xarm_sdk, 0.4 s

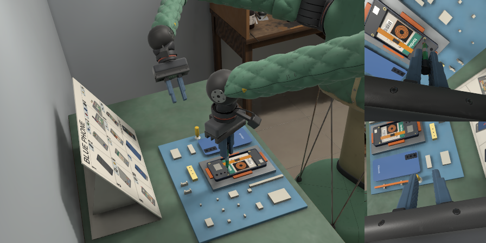R 765 -188 158, 19 68 -71, 96 -26 0, 24. L 786 81 123, 0 0 -100, 99 15 0, 12. Camera 1265 716 829, -39 -70 -60, -83 55 -10
right.set_servo_cartesian([765.4, -187.9, 157.9, 179.9, -45.0, 74.8])
right.set_gripper_position(188)
left.set_servo_cartesian([786.1, 80.6, 122.6, 180.0, 0.0, 98.8])
left.set_gripper_position(94)

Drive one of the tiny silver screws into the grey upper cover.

right.set_servo_cartesian([765.5, -187.9, 157.9, 179.9, -45.0, 74.8])
left.set_servo_cartesian([786.1, 80.6, 122.7, 180.0, 0.0, 98.8])
left.set_gripper_position(0)
